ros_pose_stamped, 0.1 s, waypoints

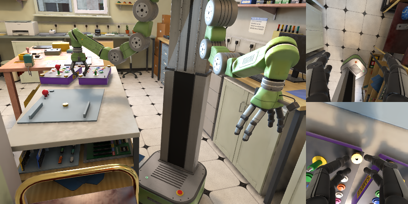R 167 -665 71, -2 -3 -100, 80 -59 0, 34, tips 18 -25 147, 18 25 146, -18 25 147, -18 -24 146. L 417 461 139, 0 0 -100, 79 -62 0, 126, tips 18 74 147, 18 -74 147, -18 -74 147, -18 74 147. Base. Camera 1109 442 494, -80 -45 -41, -50 86 3
right_pose: {position: {x: 0.1665, y: -0.6648, z: 0.0715}, orientation: {x: 0.892, y: 0.451, z: -0.015, w: 0.009}}
right_gripper: {position: 0.0340}
right_thumb: {thumb_x: 0.0180, thumb_y: -0.0250, thumb_z: 0.1466}
right_index: {index_x: 0.0184, index_y: 0.0250, index_z: 0.1462}
right_middle: {middle_x: -0.0184, middle_y: 0.0247, middle_z: 0.1465}
right_ring: {ring_x: -0.0184, ring_y: -0.0244, ring_z: 0.1465}
left_pose: {position: {x: 0.4169, y: 0.4613, z: 0.1386}, orientation: {x: -0.899, y: -0.438, z: 0.001, w: 0.000}}
left_gripper: {position: 0.1261}
left_thumb: {thumb_x: 0.0184, thumb_y: 0.0740, thumb_z: 0.1466}
left_index: {index_x: 0.0184, index_y: -0.0741, index_z: 0.1465}
left_middle: {middle_x: -0.0184, middle_y: -0.0741, middle_z: 0.1465}
left_ring: {ring_x: -0.0184, ring_y: 0.0741, ring_z: 0.1465}
base: {forward: 0.0000, left: 0.0000, turn_left: 0.000}

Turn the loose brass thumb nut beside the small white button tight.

right_pose: {position: {x: 0.1745, y: -0.6680, z: 0.0726}, orientation: {x: 0.747, y: 0.664, z: -0.018, w: 0.015}}
right_gripper: {position: 0.0346}
right_thumb: {thumb_x: 0.0180, thumb_y: -0.0258, thumb_z: 0.1465}
right_index: {index_x: 0.0184, index_y: 0.0258, index_z: 0.1461}
right_middle: {middle_x: -0.0184, middle_y: 0.0245, middle_z: 0.1466}
right_ring: {ring_x: -0.0184, ring_y: -0.0241, ring_z: 0.1463}
left_pose: {position: {x: 0.4167, y: 0.4622, z: 0.1383}, orientation: {x: -0.899, y: -0.438, z: 0.000, w: -0.002}}
base: {forward: 0.0000, left: 0.0004, turn_left: 0.000}
